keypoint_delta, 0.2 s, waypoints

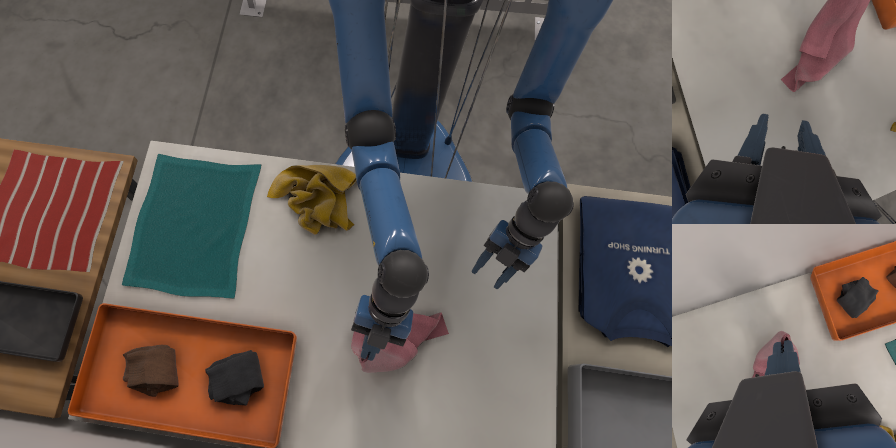R 49 953 67, -20 86 -46, -95 -7 29, 3. L 313 1039 231, -30 86 -41, -80 0 60, 44. Base. Camera 2039, -1 95 32, 100 1 0

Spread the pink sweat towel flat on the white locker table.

R477512487502504507510505503 L464501496502504507501505506 B500500500
